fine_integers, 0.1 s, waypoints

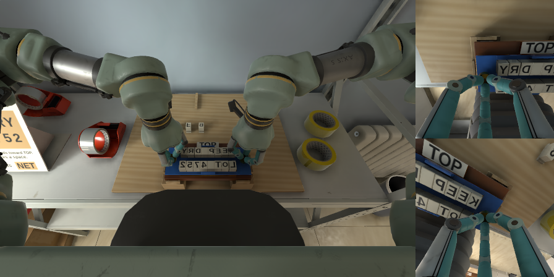R 334 -106 1006, 0 0 -100, -2 -100 0, 7, tips 0 -11 146, 11 5 146, -10 6 146. L 334 104 1005, 1 0 -100, 49 -87 0, 7, tips 0 13 147, 8 -6 146, -10 -5 146. Base. Head 0 54. Camera 96 -1 1417, 58 0 -81, 0 -100 0
33446,-10554,100573,-31398,372,-4,706,0,-1089,14611,1070,528,14612,-1014,597,14608,33398,10396,100540,30371,7915,74,685,0,1292,14659,848,-610,14587,-992,-456,14582,0,0,0,-2,9438

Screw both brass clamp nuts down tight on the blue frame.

33376,-10569,99938,-29522,10704,3,1583,0,-1689,14811,1312,827,14784,-1316,680,14774,33483,10521,100066,31281,-2404,39,1489,0,1285,14657,1565,-575,14869,-1313,-1073,14869,-22,-42,-3,111,9397
